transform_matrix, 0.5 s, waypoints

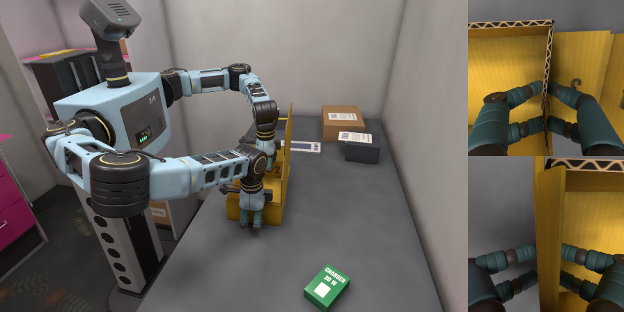R 466 -87 782, 0 13 -99, -5 99 13, 19, tips 19 -17 107, 19 18 107, -19 18 107, -19 -16 106. L 457 129 808, 2 0 -100, -1 100 0, 0, tips 17 4 129, 19 -9 126, -19 -6 104, -19 7 104. Base. Camera 622 -660 1342, -29 82 -50, 95 30 -7
right matrix: -0.999 -0.051 -0.003 0.466 -0.051 0.991 0.126 -0.087 -0.004 0.126 -0.992 0.782; gripper: 0.019; thumb: 0.019 -0.017 0.107; index: 0.019 0.018 0.107; middle: -0.019 0.018 0.107; ring: -0.019 -0.016 0.106
left matrix: -1.000 -0.008 0.015 0.457 -0.008 1.000 -0.003 0.129 -0.015 -0.003 -1.000 0.808; gripper: 0.000; thumb: 0.017 0.004 0.129; index: 0.019 -0.009 0.126; middle: -0.019 -0.006 0.104; ring: -0.019 0.007 0.104
base: 0.000 0.000 0.000

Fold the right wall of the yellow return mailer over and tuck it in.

right matrix: -0.999 -0.053 -0.003 0.466 -0.053 0.998 0.029 -0.092 0.001 0.029 -1.000 0.767; gripper: 0.006; thumb: 0.019 -0.012 0.105; index: 0.019 0.010 0.103; middle: -0.019 0.010 0.103; ring: -0.019 -0.010 0.103
left matrix: -1.000 -0.004 -0.004 0.456 -0.004 1.000 0.000 0.131 0.004 0.000 -1.000 0.799; thumb: 0.019 -0.011 0.122; index: 0.019 0.010 0.116; middle: -0.019 0.004 0.098; ring: -0.019 -0.003 0.098
base: 0.000 0.000 -0.001
